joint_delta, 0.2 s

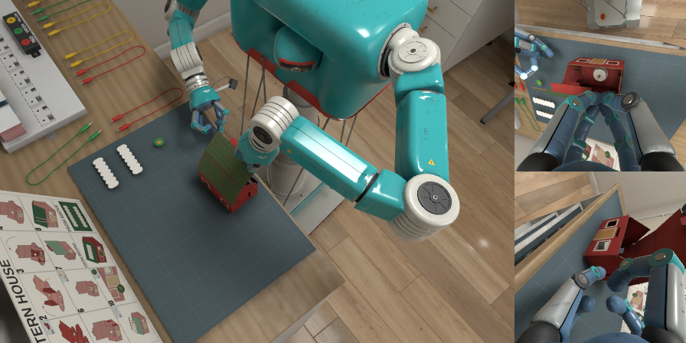R joints 11 32 -39 130 50 -49 45, 327 -24 74, 30 86 -42, 89 -9 44, 6, tips 0 0 123, 19 0 91, 0 19 91, -19 0 91. L joints 76 57 -60 124 97 -81 35, 362 132 187, -1 -26 -97, -68 71 -18, 3, tips 0 8 123, 7 0 124, 0 -8 124, -6 0 123. Torso joints 467. Base. Camera 707 453 1017, -35 -31 -88, -71 71 4

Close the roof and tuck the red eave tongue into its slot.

R500500500500500500500501t500500500i500500500m500500500r500500500 L479504489537472516525497t500497499i495500497m500505497r503500498 B500500500
